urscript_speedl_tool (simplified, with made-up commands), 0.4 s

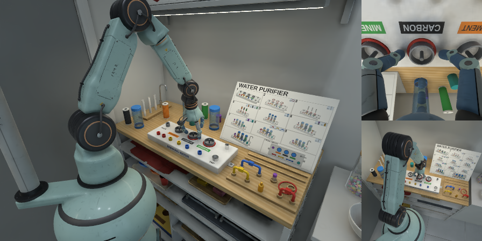R 45 530 853, 12 98 14, -32 -10 94, 77, tips 0 -45 148, 39 23 147, -42 24 146. Base. Camera 591, -3 48 88, 100 5 0

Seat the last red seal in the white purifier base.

speedl(in_tool([-0.007, 0.005, -0.047, 0.00, 0.00, 0.00]), a=5)
rq_move(110)
set_thumb([0.000, -0.006, -0.003])
set_index([0.006, 0.002, -0.002])
set_middle([0.000, 0.000, 0.000])
set_base([0.000, 0.000, 0.000])
